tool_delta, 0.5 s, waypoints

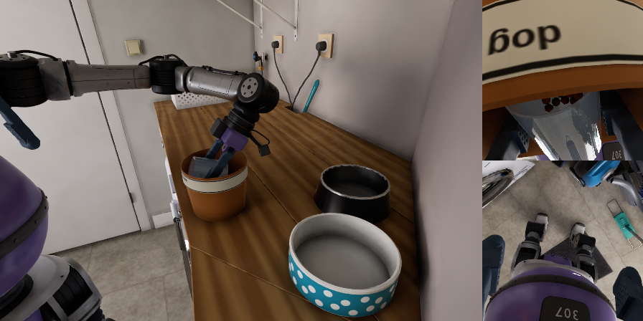R -321 122 280, 0 100 0, -51 0 -86, 100. L -97 302 533, -60 78 -17, 27 0 -96, 56. Camera 398, -3 46 89, 100 6 0

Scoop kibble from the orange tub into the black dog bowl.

R500500500 L525500512500522500494
